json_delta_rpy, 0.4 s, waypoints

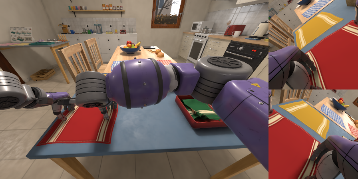R 523 97 17, 1 0 -100, 100 -2 1, 40, tips 15 19 125, 21 74 125, 4 74 125, -12 74 122. L 526 274 18, 0 0 -100, -100 2 0, 40, tips 15 -19 125, 21 -74 125, 4 -74 125, -12 -75 122. Base. Camera 235 -4 335, 82 -4 -57, -5 -100 0

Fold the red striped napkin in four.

{"right": {"position": {"x": 0.0, "y": 0.0, "z": -5.0}, "rotation": {"roll": 0.1, "pitch": 0.0, "yaw": 0.0}, "grip": 0.40, "thumb": {"thumb_x": -0.2, "thumb_y": 2.8, "thumb_z": -0.1}, "index": {"index_x": 0.0, "index_y": -2.5, "index_z": 0.0}, "middle": {"middle_x": 0.0, "middle_y": -2.0, "middle_z": 0.0}, "ring": {"ring_x": 0.0, "ring_y": -2.9, "ring_z": 0.0}}, "left": {"position": {"x": 0.1, "y": 0.0, "z": -5.9}, "grip": 0.39, "thumb": {"thumb_x": -0.2, "thumb_y": -3.1, "thumb_z": 0.0}, "index": {"index_x": 0.0, "index_y": 2.5, "index_z": 0.0}, "middle": {"middle_x": 0.0, "middle_y": 2.5, "middle_z": 0.0}, "ring": {"ring_x": 0.0, "ring_y": 2.5, "ring_z": 0.0}}, "base": {"forward": 0.0, "left": -0.1, "turn_left": 0.0}}
